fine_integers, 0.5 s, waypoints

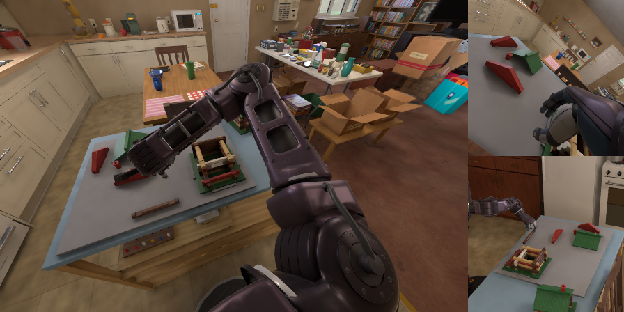R 512 -103 951, 7 -3 -100, 93 -35 7, 25, tips 13 20 104, 20 58 105, 5 59 105, -8 34 55, -18 33 50. Base. Head -42 45. Camera 112 -56 1360, 52 -47 -71, -67 -75 0
51221,-10332,95137,25326,17478,578,2549,1252,2040,10419,2014,5829,10515,542,5868,10471,-849,3405,5526,-1801,3283,4993,0,0,0,-7288,7915

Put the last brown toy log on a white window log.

48509,-2514,89470,25780,17923,-33,2570,1277,2104,10425,2009,5761,10511,565,5790,10470,-784,3359,5468,-1782,3291,4992,-18,2,-2,-7306,7912
